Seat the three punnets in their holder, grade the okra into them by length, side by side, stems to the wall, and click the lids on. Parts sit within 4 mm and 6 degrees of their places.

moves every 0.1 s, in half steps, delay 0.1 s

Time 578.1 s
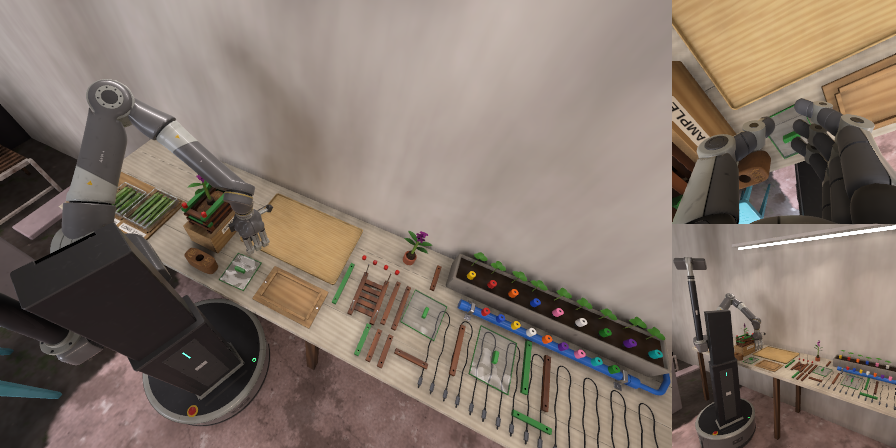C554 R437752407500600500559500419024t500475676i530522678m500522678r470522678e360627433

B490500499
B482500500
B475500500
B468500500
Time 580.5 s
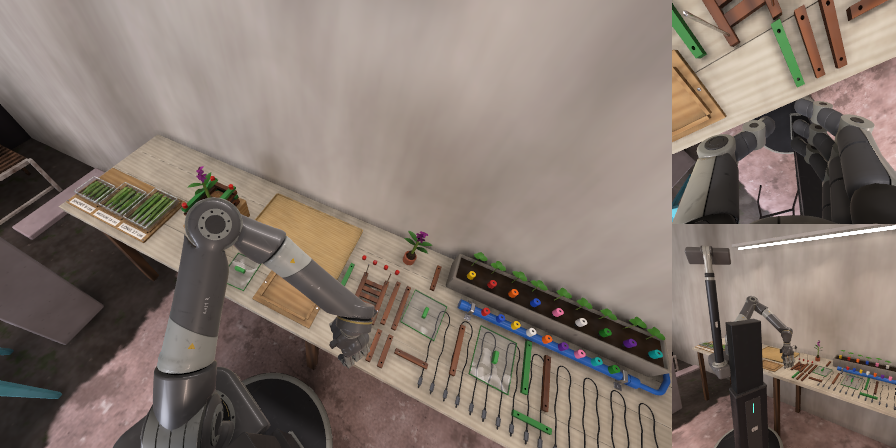C554 R529752308500600500559500419024t500475676i530522678m500522678r470522678e453627332

B469500500
B476500500
B483500500
B491500500
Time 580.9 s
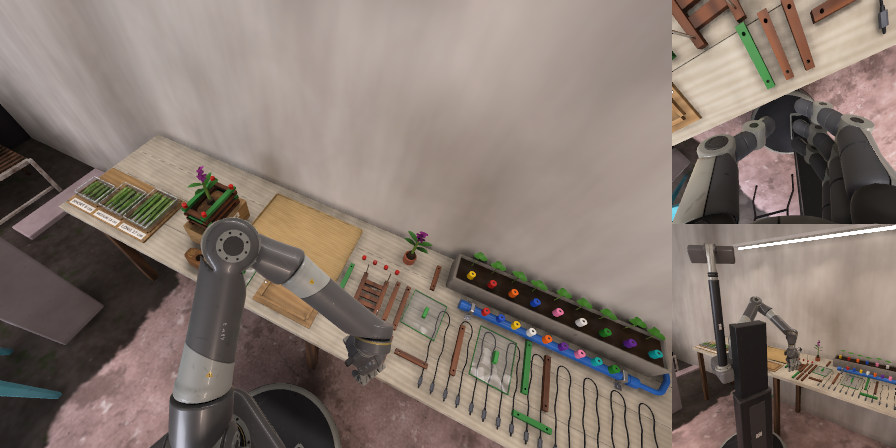C554 R537752299500600500559500419024t500475676i530522678m500522678r470522678e460627325

hold
hold
hold
hold
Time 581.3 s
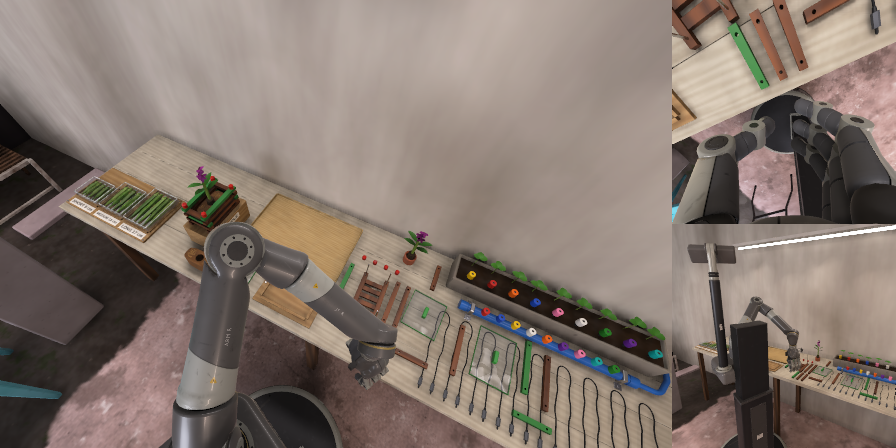C554 R538752298500600500559500419024t500475676i530522678m500522678r470522678e461627324

R516500510500498500500i500501500r500501500
R532502524500494500500
R556504542500490500500
R576504556500486500500
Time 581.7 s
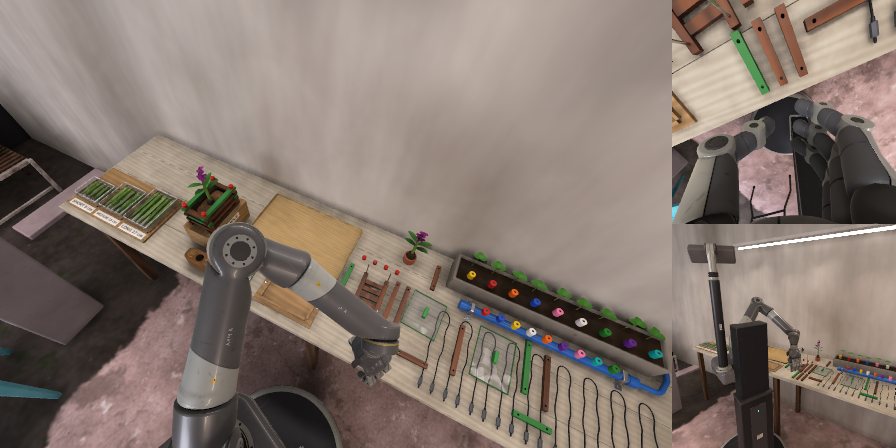C554 R543752302500600500561500421024t500475676i530523678m500522678r470523678e465630325

R592504566500484500500
R600506572500484500500
R602506576502484500500
R602506574502482498500e570550500
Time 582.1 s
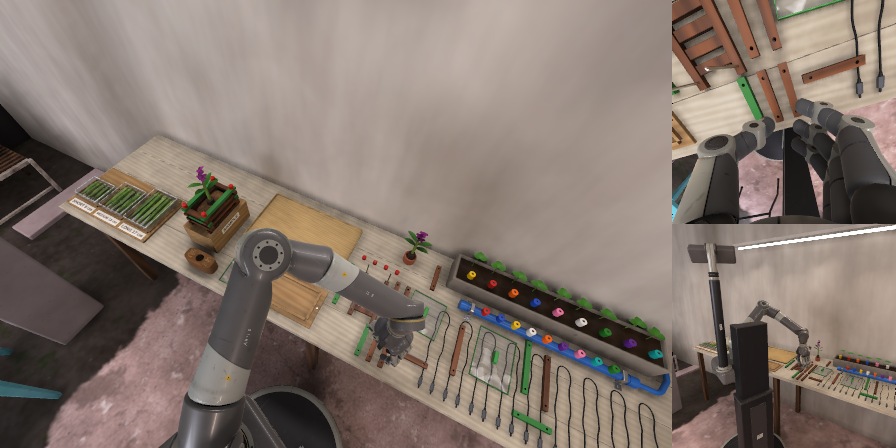C554 R564754317499600499570500429024t500475676i530523678m500522678r470523678e480638326

R602506574502482498500e572556496
R602506576502482498500
R594504570502484498500
R586504562502486498500
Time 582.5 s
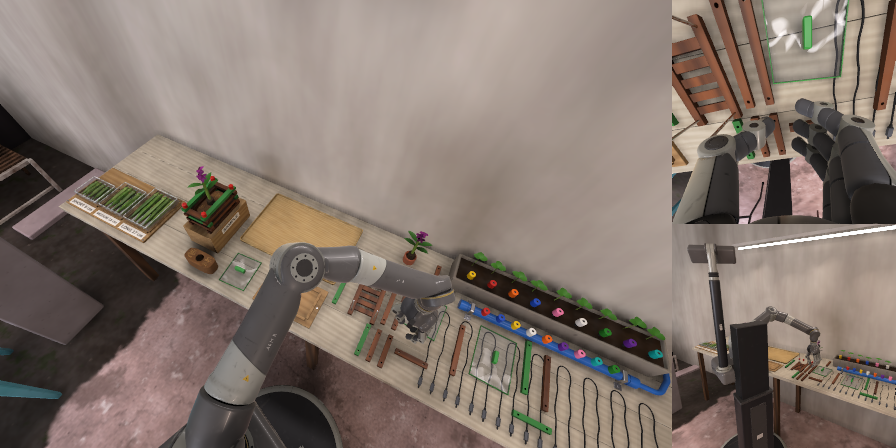C554 R583755332499600499578500438024t500475676i530523678m500522678r470523678e493648325

R576506556502486498500
R568510550502488498500
R560516544504490498500
R538524528
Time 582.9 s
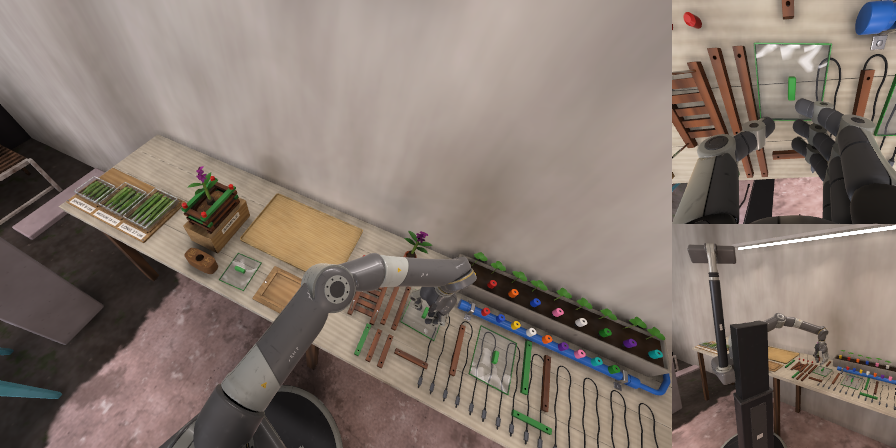C554 R600756345499600499585500447024t500475676i530523678m500522678r470523678e509660318

R516530512502498500500
R504520506
hold
R500500500502500498500
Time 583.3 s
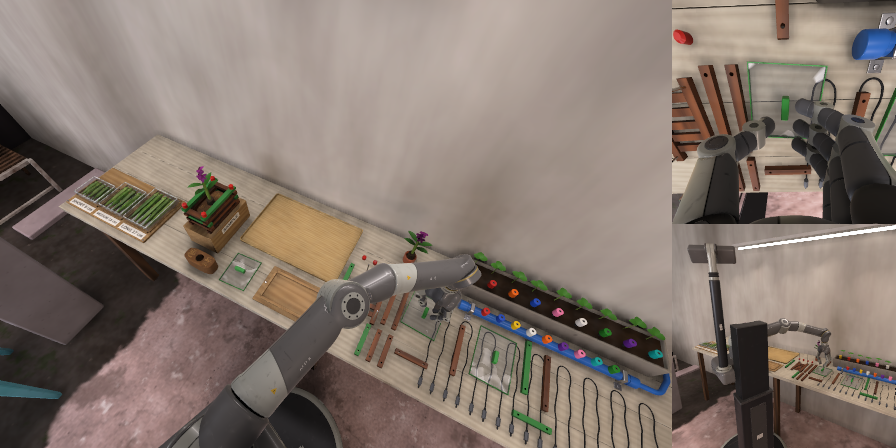C554 R606762349499600499586500449024t500475676i530523678m500522678r470523678e517669314

hold
hold
R502514500
R502532500
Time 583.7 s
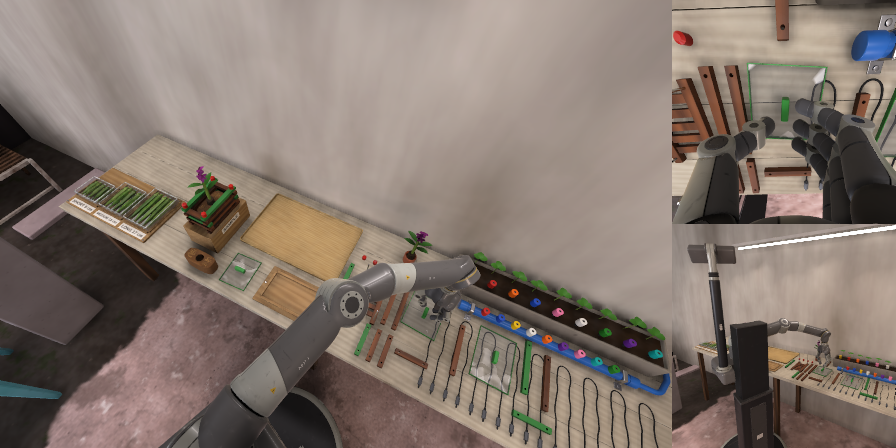C554 R606762349500600500586500449024t500475676i530523678m500522678r470523678e516669314

R502548502500498500500
R502554502
R500544500
R500530500
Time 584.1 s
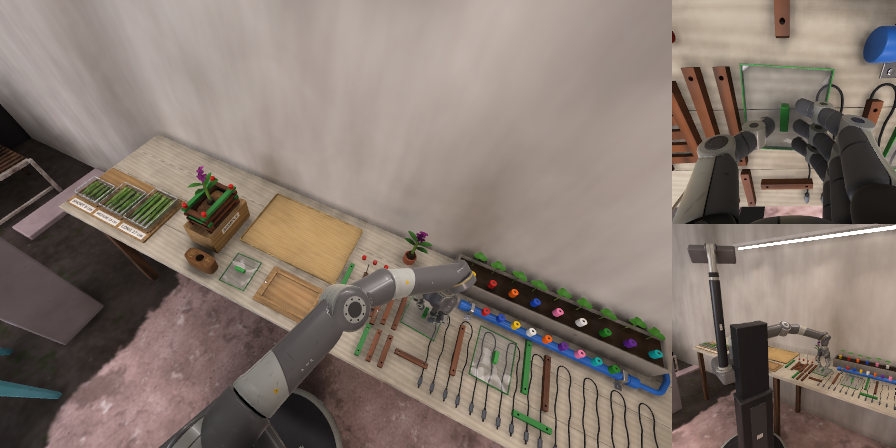C554 R606773349500600500586500450024t500475676i530523678m500522678r470523678e518676313

R500514500
hold
hold
Rt500505500i500495500m500495500r500496500
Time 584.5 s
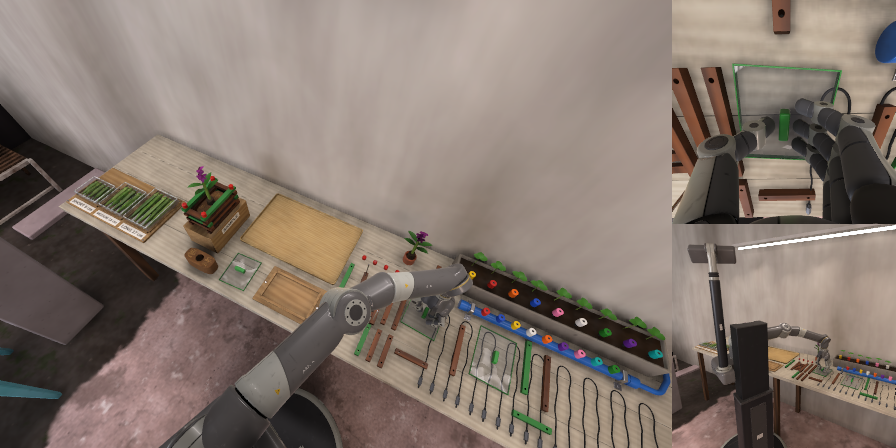C554 R606775349500600500586500450024t500475676i530523678m500522678r470523678e519678313

Rt500506500m500494500r500495500
Rt500506500i500495500m500494500r500495500
Rt500505500i500495500m500495500r500495500
Rt500502500i500499500m500499500r500499500
